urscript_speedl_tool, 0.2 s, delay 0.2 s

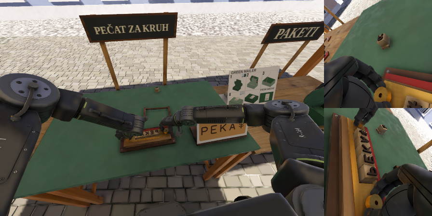R 22 562 357, 0 100 0, -87 0 49, 20, tips 14 23 105, 20 54 105, 6 55 105, -9 36 47, -18 35 42. L -186 561 319, 0 100 0, 90 0 -43, 20, tips 12 -22 104, 20 -54 105, 5 -55 105, -9 -36 47, -18 -35 42. Base. Camera 611, 0 73 69, 100 0 0

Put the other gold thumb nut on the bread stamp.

speedl(in_tool([-0.003, 0.003, 0.002, 0.01, 0.01, 1.66]), a=5) # right
rq_move(241) # right
set_thumb([0.000, 0.000, 0.000]) # right
set_index([0.000, 0.000, 0.000]) # right
set_middle([0.000, 0.000, 0.000]) # right
set_ring([0.000, 0.000, 0.000]) # right
set_little([0.000, 0.000, 0.000]) # right
speedl(in_tool([0.002, 0.002, 0.000, -0.01, -0.02, 1.64]), a=5) # left
rq_move(241) # left
set_thumb([0.000, 0.000, 0.000]) # left
set_index([0.000, 0.000, 0.000]) # left
set_middle([0.000, 0.000, 0.000]) # left
set_ring([0.000, 0.000, 0.000]) # left
set_little([0.000, 0.000, 0.000]) # left
set_base([0.000, 0.000, 0.00])
